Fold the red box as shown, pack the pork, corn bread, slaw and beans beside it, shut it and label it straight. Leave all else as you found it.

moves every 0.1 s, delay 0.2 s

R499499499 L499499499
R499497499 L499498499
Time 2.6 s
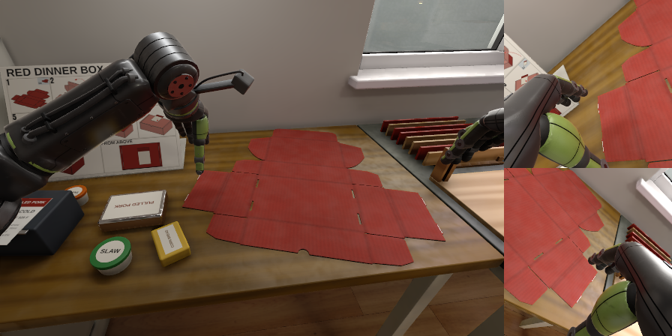C535 R579553317500600501489499599096t515488623i521606624m504606625r487607622l472604602e621520229 L471569361500600500511500401096t515512623i521394624m504394625r487393622l472396602e413550299 E494535

R499494499e500495500 L499494499e500495500
R499489500e500490500 L499489500e500489500
R499484500e500485500 L499484500e500485500
R499480499e500482500 L499481499e501482500
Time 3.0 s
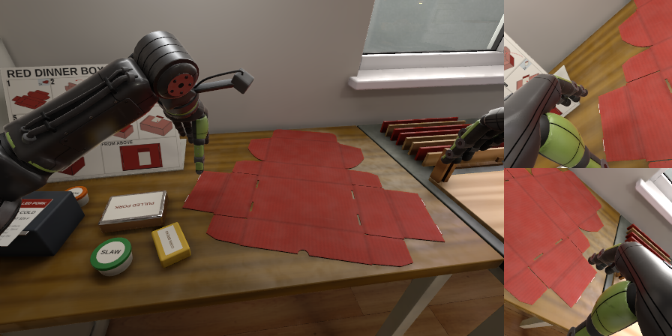C535 R579553317500600501489499599096t515488623i521606624m504606625r487607622l472604602e621519229 L471568361500600500511500401096t515512623i521394624m504394625r487393622l472396602e413550299 E494535

R499476499e500479500 L500476499e501479500
R499474499e500478500 L500474499e502477500
R499475499e500478500 L499475499e501477500
R499477499e500479500 L498478499e500478500
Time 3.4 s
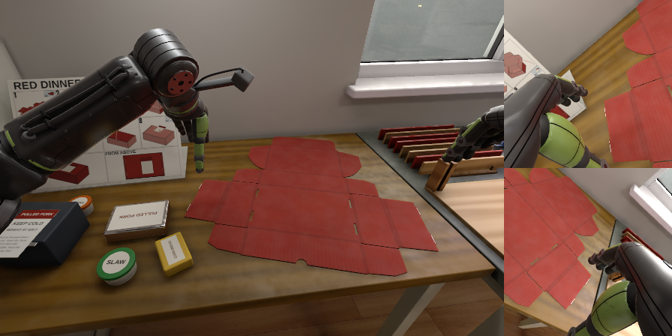C535 R579552317500600501489499599096t515488623i521606624m504606625r487607622l472604602e621519229 L471567360500600500511500401096t515512623i521394624m504394625r487393622l472396602e414549299 E494535

R499479499e500480500 L498479499e500479500
R499479499e500480500 L499479499e500480500
R499478499e500480500 L499478499e501479500
R499478499e500480500 L499479499e501480500
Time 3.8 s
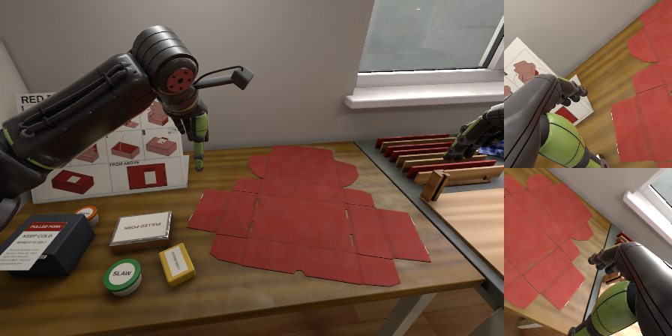C535 R579552317500600500489500599096t515488623i521606624m504606625r487607622l472604602e621519229 L471567360500600499511500401096t515512623i521394624m504394625r487393622l472396602e414549299 E494535

R499480499e501481500 L499480499e500481500
R499479499e501480500 L499480499e500480500
R499478499e500479500 L499478499e500479500
R499477499e500479500 L499477499e501479500
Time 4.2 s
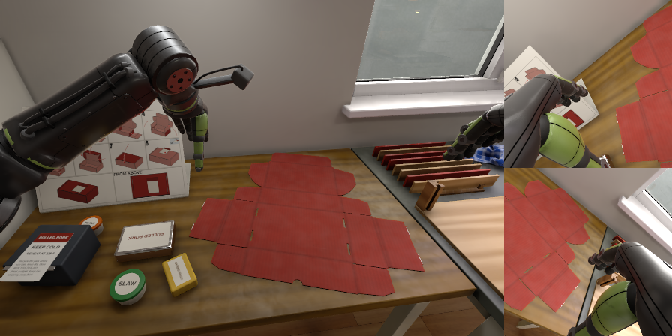C535 R579552317500600500489500599096t515488623i521606624m504606625r487607622l472604602e621519229 L471567360500600499511499401096t515512623i521394624m504394625r487393622l472396602e414549299 E494535

R499479499e500480500 L499479499e500479500
R499479499e500481500 L499479499e500480500
R499480499e500482500 L499480499e500481500
R499480498e500482500 L499480499e501482500
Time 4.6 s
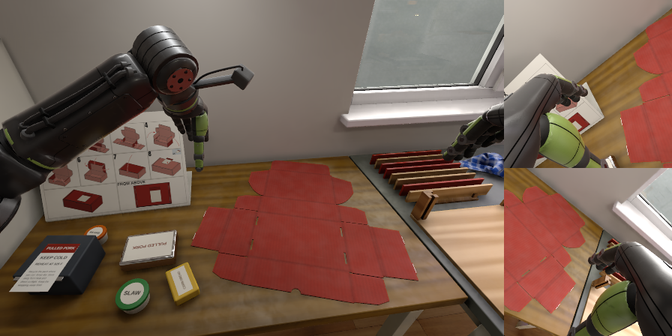C535 R579551317500600500489500599096t515488623i521606624m504606625r487607622l472604602e621519229 L471567360500600499511499401096t515512623i521394624m504394625r487393622l472396602e414549299 E494535

R499480498e501482500 L499481499e500482500
R499479499e501480500 L499480498e500481500
R499479499e500479500 L499479498e500479500
R499479499e500480500 L499478499e500479500
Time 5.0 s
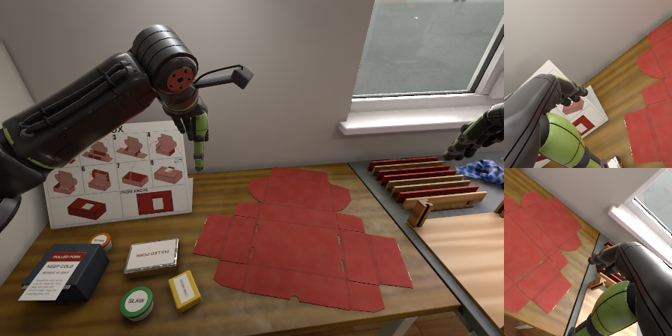C535 R579551317500600501489499599096t515488623i521606624m504606625r487607622l472604602e621519229 L471567360500600499511499401096t515512623i521394624m504394625r487393622l472396602e414549299 E494535

R498479498e500481500 L499479499e501480500
R499481498e501482500 L499482498e500482500
R499486499e502483500 L499486498e499485500
R499492499e502490501 L499492499e499491499
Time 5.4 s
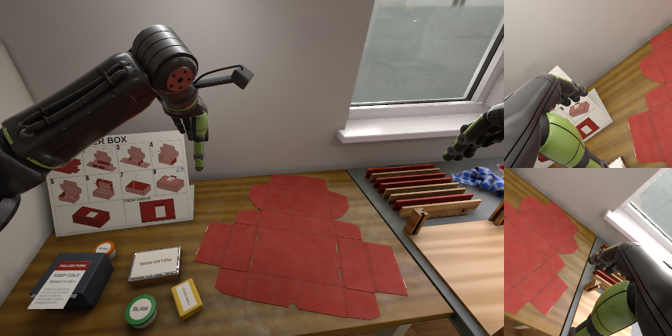C535 R579552317500600500489500599096t515488623i521606624m504606625r487607622l472604602e621519228 L471567360500600499511499401096t515512623i521394624m504394625r487393622l472396602e414549299 E494535

hold
hold
hold
hold
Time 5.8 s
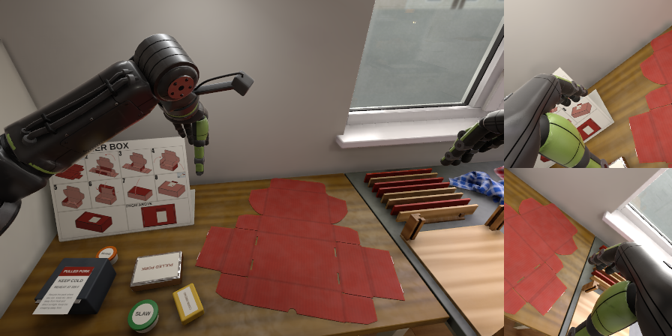C535 R579554317500600500489500599096t515488623i521606624m504606625r487607622l472604602e622520228 L471569360500600499511499401096t515512623i521394624m504394625r487393622l472396602e413550299 E494535

hold
L499498499 B501499498
R499498499 B506497487
B514493470
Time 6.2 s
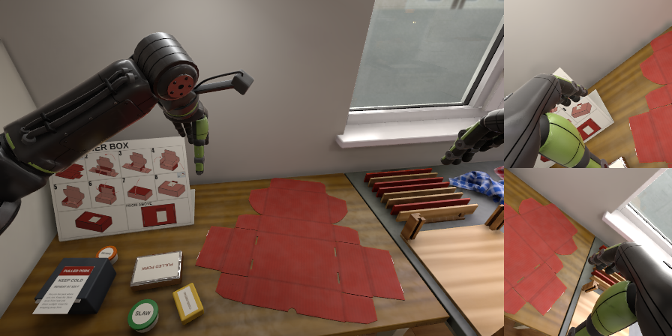C535 R579553317500600500489499599096t515488623i521606624m504606625r487607622l472604602e622520229 L471569360500600499511500401096t515512623i521394624m504394625r487393622l472396602e413550299 E494535

B522488453
B527485443
B528484440
B526485443
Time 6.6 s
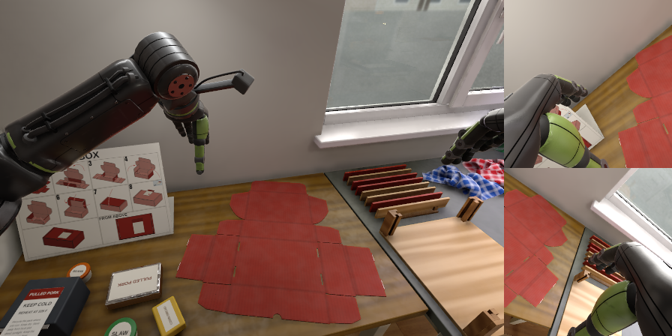C535 R580553317500600501489499599096t515488623i521606624m504606625r487607622l472604602e622520229 L471569361500600500511500401096t515512623i521394624m504394625r487393622l472396602e414550300 E494535

B521488453
B514493469
B506497487
hold
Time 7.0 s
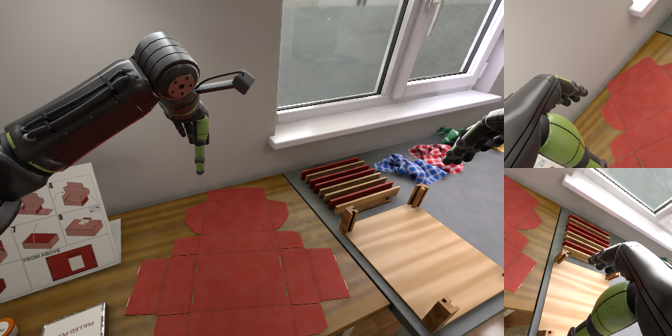C535 R579554316499600500489500599096t515488623i521606624m504606625r487607622l472604602e620520226 L471569359499600499511499401096t515512623i521394624m504394625r487393622l472396602e412550297 E494535

hold
hold
hold
hold
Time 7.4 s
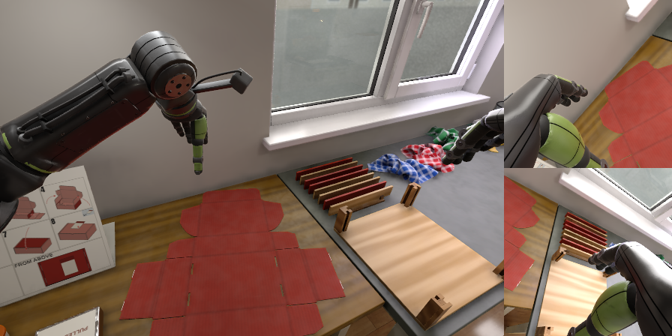C535 R579553317500600501489499599096t515488623i521606624m504606625r487607622l472604602e622520229 L471569360500600500511500401096t515512623i521394624m504394625r487393622l472396602e414550299 E494535

hold
hold
hold
hold
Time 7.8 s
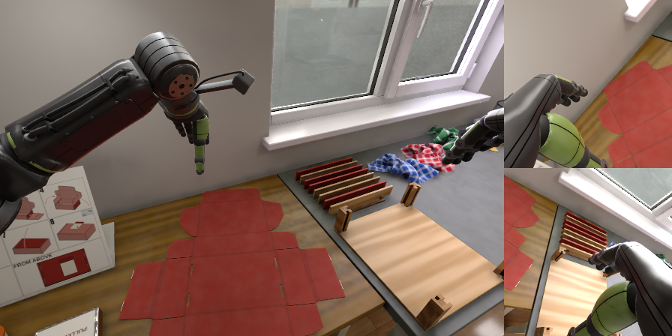C535 R579553317499600500489500599096t515488623i521606624m504606625r487607622l472604602e621520228 L471569360500600499511499401096t515512623i521394624m504394625r487393622l472396602e413550298 E494535

E501502
E505519
E512546
E518573
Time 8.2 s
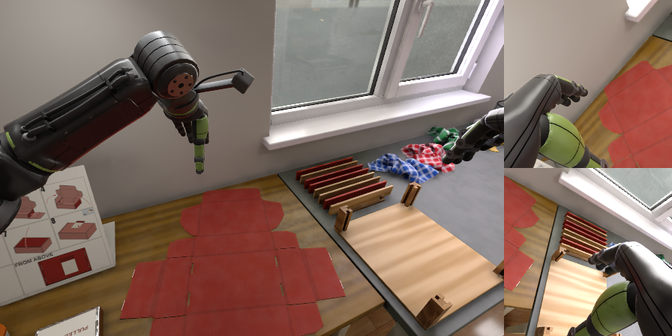C536 R580553317500600501490499599096t515488623i521606624m504606625r487607622l472604602e622519228 L472568361500600499510499401096t515512623i521394624m504394625r487393622l472396602e414550299 E495536

E521582
E517568
hold
hold
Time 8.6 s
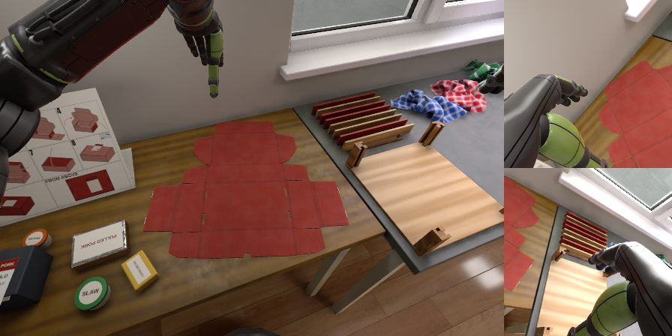C554 R587546313500600500497500600096t515488623i521606624m504606625r487607622l472604602e621513222 L482562366500600499502499400096t515512623i521394624m504394625r487393622l472396602e420543309 E499554

hold
R499499499
hold
hold
hold
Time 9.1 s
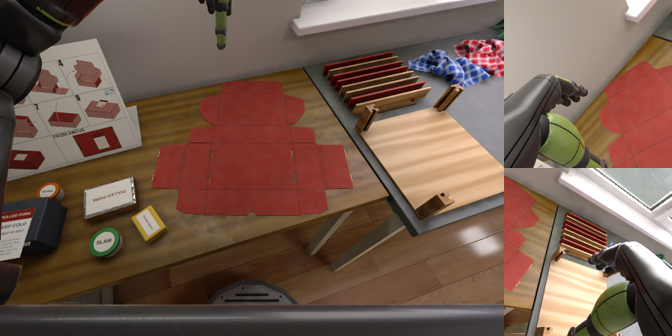C557 R588545313500600501499499600096t515488623i521606624m504606625r487607622l472604602e621511221 L484560367500600499501499400096t515512623i521394624m504394625r487393622l472396602e421542311 E500557

hold
Li498500500m500512501r500507501l500501501
Li496500500m500543488r500533498l502518507
Li495500500m501559464r502562474l505549500
Lm502545454r502556453l507563474
Li498500500m502521464r503532451l505545454
Lm501505484r502508471l503517458
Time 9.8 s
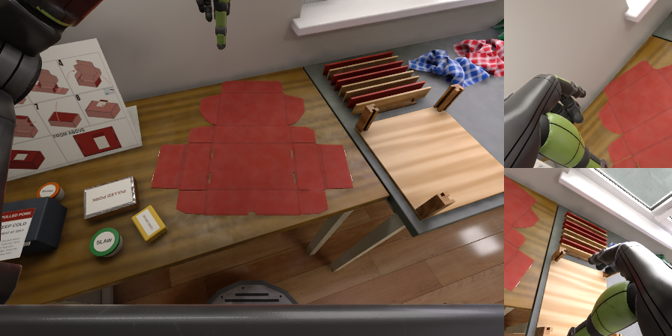C557 R588545313500600500499500600096t515488623i521606624m504606625r487607622l472604602e621512221 L484561367500600499501499400074t515512623i516395624m505451594r489453599l476444603e421542311 E500557

Lm501502493r500501490l500501479
Lm500501496l501500496
Rm500499500 Lm500500497r500499496l501500498
Ri498500500m500488501r500494501l500499500 Lr500500498
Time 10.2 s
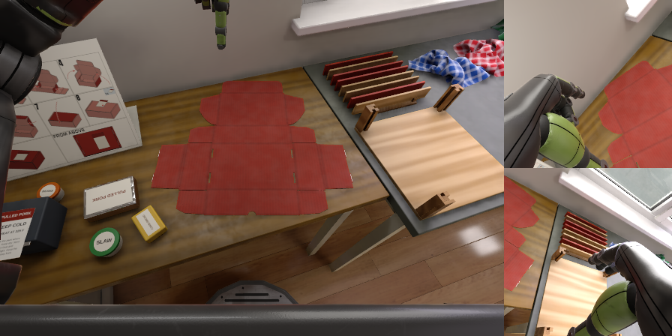C557 R588545313500600501499499600096t515488623i521606624m504606625r487607622l472604602e621512221 L484560367500600499501499400072t515512623i516395624m506457576r490460570l478462561e421542311 E500557

Ri496500500m500457488r500467498l502482507 Lr500500498
Ri495500500m502442464r502438474l505451500 Lr500500499
Rm502455454r502444453l507437475
Ri498500500m502479464r503468451l505454452
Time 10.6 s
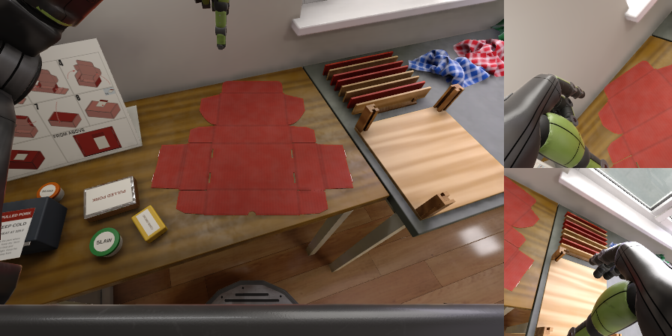C557 R588545313500600500499500600082t515488623i518606624m504565614r487572618l473584609e621512221 L484561367500600499501499400072t515512623i516395624m506456575r490460567l479461560e421542311 E500557

Rr502492471l503482460 Lr500500499
Rm500498493r500499490l501500479
Rm500499496l501500496
Rr500500498l501500498 L496506500501503500500t500490501i500510501
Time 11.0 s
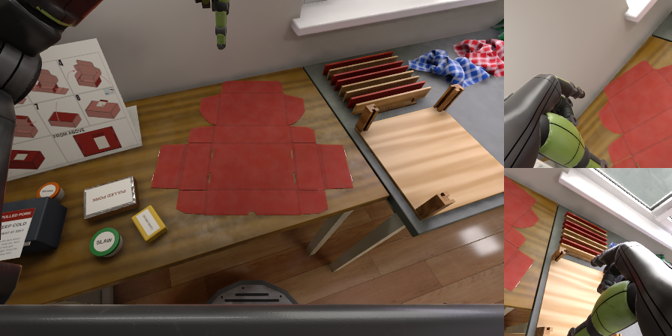C557 R588545313500600501499499600072t515488623i516605624m506544577r490540570l478538563e621512221 L484560367500600499501499400072t515512623i516395624m506456575r490460566l479461560e421542311 E500557

Rr500500498l500500498 L489520502503510501500t500488501i500511501
Rr500500498l500500499 L483531504504516501500t500487501i500513501
Rr500500498l500501499 L480534505504518501500t500490497i499513490
L480534505504517501500t500489491i500514485
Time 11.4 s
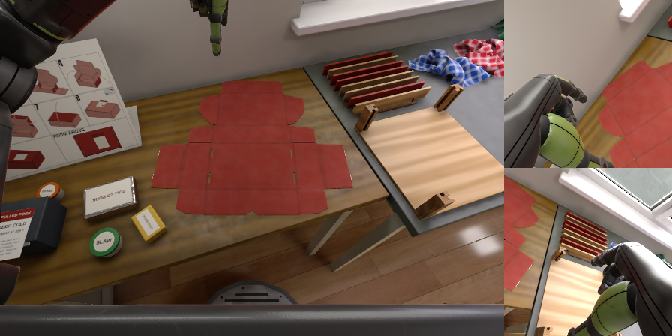C557 R588545313500600501499499600072t515488623i516605624m506543575r490540568l479538560e621511221 L480568368498600503487503401055t515501624i516406625m506456575r490460566l479461560e414548309 E500557

L482534505504517501500t501487483i501511483
Rr500501499 L483533505504517501500t500490485i500503492
L482533505504517501500t500496491i500502496
L481534504504517501500t499499500i500501500l500500499e479515484
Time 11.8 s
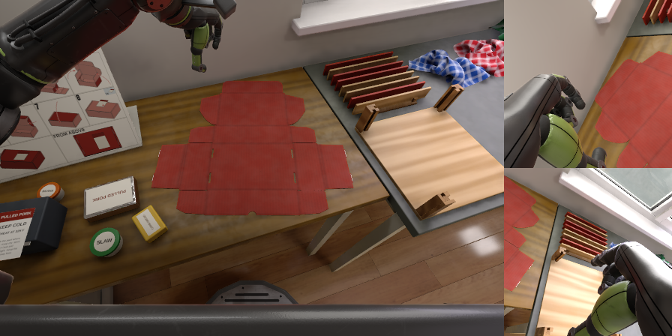C557 R588545313500600501499499600072t515488623i516605624m506543575r490540567l479539560e621512221 L473584371498600509462508408032t516486610i516422608m506456575r490460566l479461560e403559303 E500557

L481534505505517501500t500495501i501507498m500500497r500499498l500499498
L481534505505517501500t500499499i500500499m500500499r500499500l500499500
L481534505504517501500i500499500
L482534505504518501500m500500501r500500501l500500501
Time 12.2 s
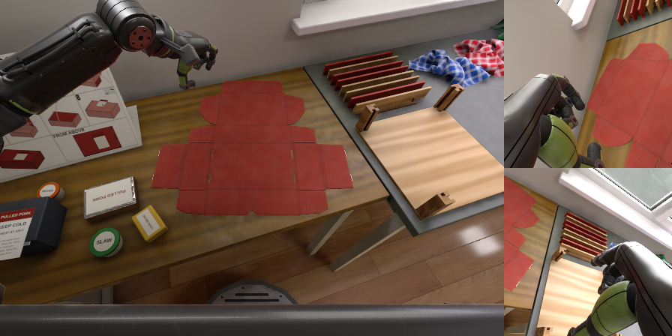C557 R588545313500600501499499600072t515488623i516605624m506543575r490540566l479539560e621512221 L465599374499599516439512422026t516482609i516426607m506456573r490459565l479461559e395565297 E500557

L482534505505518501500m500500501
L481534505505517502500
L481534505504517502500
L482534505504518501500
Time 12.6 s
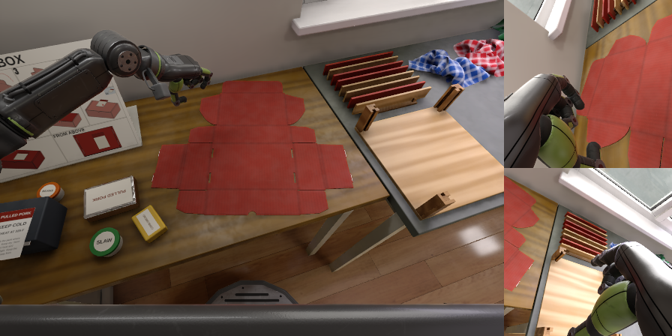C557 R588545313500600501499499600072t515488623i516605624m506543575r490540566l479539560e621512221 L457614376502598522421515441029t516484607i516423608m506456574r490459566l479461560e393572292 E500557

L482534505505518501500
L485527504505514501500
L493513502503507501500
L498501500501502501500
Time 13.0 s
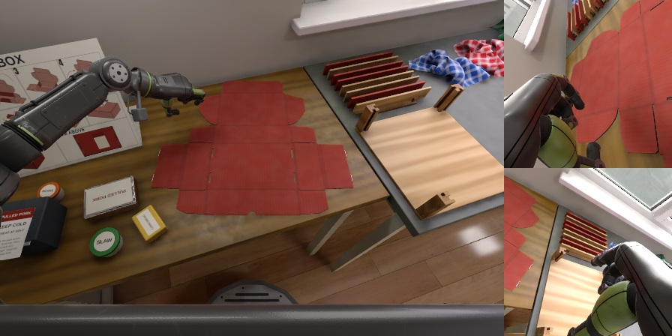C557 R588545313500600501499499600072t515488623i516605624m506543575r490540566l479539560e622512221 L450629379507596526409517463029t516484607i516423608m506456574r490459566l479461560e396580291 E500557

hold
hold
hold
hold
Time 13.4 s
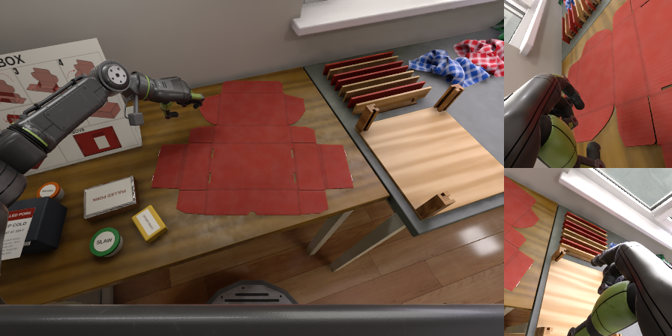C557 R588545313500600500499500600072t515488623i516605624m506543575r490540566l479539560e621512221 L450629379507596527408516465029t516484607i516423608m506456574r490459566l479461560e396580291 E500557

hold
L499498499
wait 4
R501500500500500501500
R503502501500499502500
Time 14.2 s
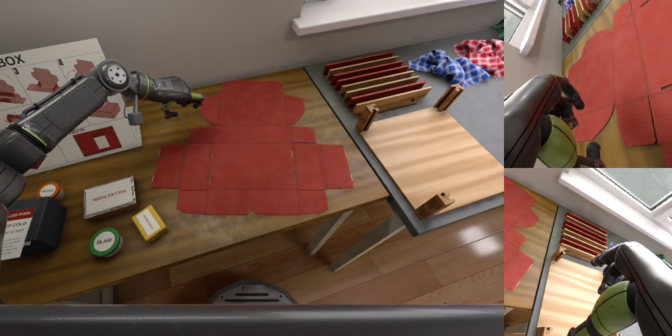C557 R588545313500600501499499600072t515488623i516605624m506543575r490540566l479539560e621512221 L450629379507596527408516465029t516484607i516423608m506456574r490459566l479461560e396580291 E500557

R505504503501498503500
R508506505501497504500
R510509507501497505500
R511513510501496506500
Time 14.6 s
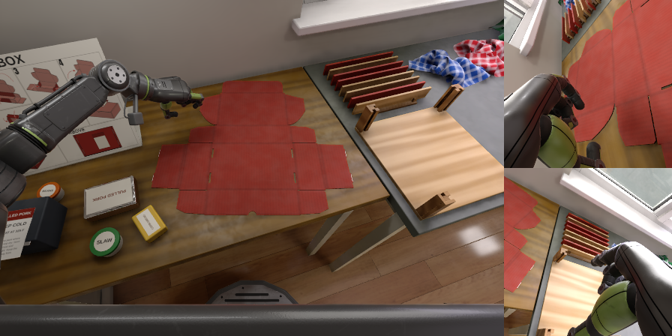C557 R590546315496600501497499600072t515488623i516605624m506543575r490540566l479539560e624516222 L450629379507596527408516465029t516484607i516423608m506456574r490459566l479461560e396580291 E500557

R510517512501494507500e513529513
R509522515500493508500e514535517
R507527518500492508500e512536521
R502531520501491508500e510540523
